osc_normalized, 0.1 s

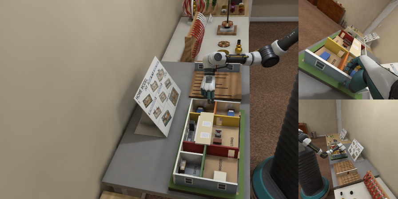R 515 -276 104, 1 12 -99, 51 86 11, 26, tips 15 26 124, 24 68 125, 6 67 125, -10 40 65, -22 39 58. Base. Camera 1032 792 1078, -12 -77 -62, -96 24 -12

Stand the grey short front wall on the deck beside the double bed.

[-0.074, -0.017, 0.073, -0.047, 0.027, 0.027, 0.44, 0.000, 0.000, 0.000, 0.000, 0.000, 0.000, 0.000, 0.000, 0.000, 0.000, 0.000, 0.000, 0.000, 0.000, 0.000, 0.000, 0.000, 0.000]
